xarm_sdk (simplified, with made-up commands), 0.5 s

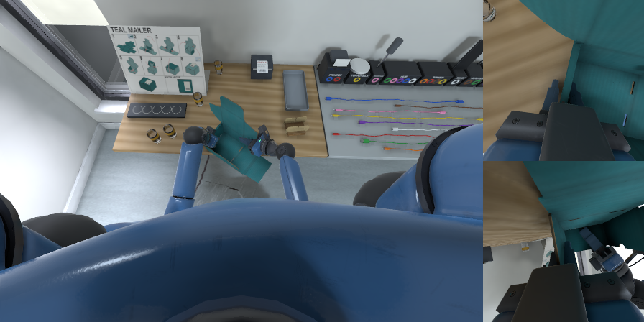R 484 -65 834, 61 65 -46, -73 69 0, 7. L 523 72 804, 44 -22 -87, -63 -77 -12, 21. Base. Camera 83 -7 1563, 37 -5 -93, -12 -99 0
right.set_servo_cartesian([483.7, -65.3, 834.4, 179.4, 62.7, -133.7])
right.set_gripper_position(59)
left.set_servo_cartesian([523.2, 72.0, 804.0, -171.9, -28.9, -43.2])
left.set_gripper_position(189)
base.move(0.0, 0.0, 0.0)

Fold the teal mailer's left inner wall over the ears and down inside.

right.set_servo_cartesian([484.4, -63.7, 832.3, 178.3, 62.8, -134.6])
right.set_gripper_position(0)
left.set_servo_cartesian([513.8, 68.3, 821.6, -180.1, -39.3, -38.8])
left.set_gripper_position(212)
base.move(0.1, 0.0, 0.0)
